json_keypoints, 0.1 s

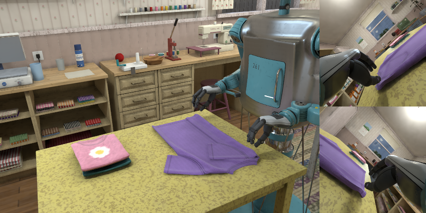R 325 -198 67, 63 3 -78, 78 3 63, 25, tips 15 27 125, 21 66 126, 4 67 125. L 311 164 59, 64 3 -77, -77 -3 -64, 26, tips 15 -26 124, 21 -67 125, 4 -68 125. Base. Camera 921 783 547, -34 -86 -38, -92 39 -5
{"right": {"points": [250.4, -200.7, 161.1, 307.9, -198.4, 53.4, 343.0, -196.9, 81.6], "thumb": [15.4, 26.7, 124.7], "index": [20.9, 66.2, 125.7], "middle": [4.1, 67.2, 125.2]}, "left": {"points": [234.9, 161.2, 151.4, 293.3, 163.6, 44.1, 329.0, 165.1, 73.5], "thumb": [15.2, -26.0, 124.2], "index": [20.9, -66.9, 125.4], "middle": [4.2, -67.7, 124.9]}, "base": [0.0, 0.0, 0.000]}

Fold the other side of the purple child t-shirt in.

{"right": {"points": [264.5, -201.4, 162.6, 321.7, -198.3, 54.9, 355.9, -197.0, 81.9], "thumb": [15.4, 27.2, 124.8], "index": [20.9, 66.0, 125.5], "middle": [4.0, 66.7, 125.2]}, "left": {"points": [250.5, 163.2, 156.2, 313.2, 165.7, 52.4, 340.4, 166.9, 74.8], "thumb": [15.6, -31.7, 122.7], "index": [20.9, -62.6, 124.4], "middle": [4.2, -65.9, 124.4]}}
